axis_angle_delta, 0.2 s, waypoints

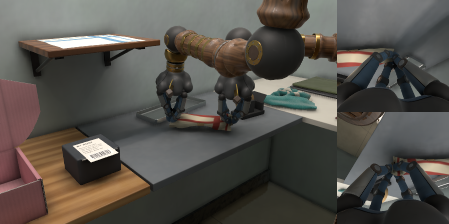R 418 9 52, 19 -18 -97, 98 2 19, 3, tips 0 -10 179, 14 -1 177, 0 12 180, -12 2 180. L 570 160 51, 19 -5 -98, 2 100 -5, 0, tips 0 8 183, 12 2 181, -2 -10 184, -10 0 184. Base. Camera -232 771 432, 75 -56 -34, -60 -80 -1

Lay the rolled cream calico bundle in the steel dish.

right position: 0.0 0.0 3.5; rotation: -0.96 0.28 -0.11 0.2; gripper: 0.0; thumb: 0.0 2.4 -1.6; index: -2.7 0.1 -1.9; middle: 0.0 -3.3 -2.4; ring: 3.5 -0.1 -2.5
left position: 0.0 0.0 3.5; rotation: 0.20 0.95 -0.26 0.2; thumb: 0.0 -3.1 -1.9; index: -3.6 -0.2 -2.7; middle: 0.1 4.4 -2.9; ring: 4.3 0.0 -2.9
